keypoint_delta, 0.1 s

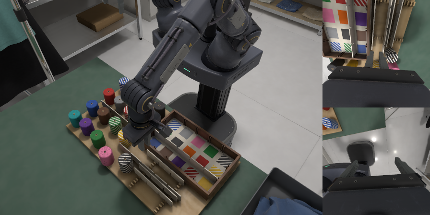R -214 519 1030, 0 100 0, -66 0 75, 110. L -62 671 423, 0 100 0, -68 0 -73, 15. Base. Camera 780, -1 76 65, 100 1 0

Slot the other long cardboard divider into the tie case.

R500500500500500500500500500 L456505514499499501499499501 B500500500
